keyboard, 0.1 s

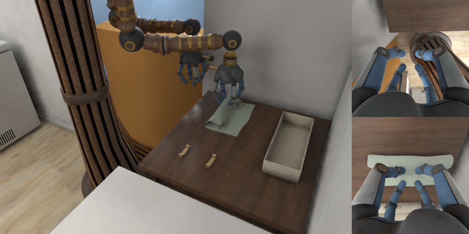R 214 701 1119, 0 100 0, 97 0 23, 42, tips 0 -31 179, 31 0 179, 0 31 179, -31 0 179. L 61 708 1332, 0 100 0, 23 0 -97, 44, tips 0 32 179, 32 0 179, 0 -32 179, -33 0 179. Base. Camera 1611, -2 58 81, 100 4 0

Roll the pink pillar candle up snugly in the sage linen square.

R> a2 f8 w2 q1 x1
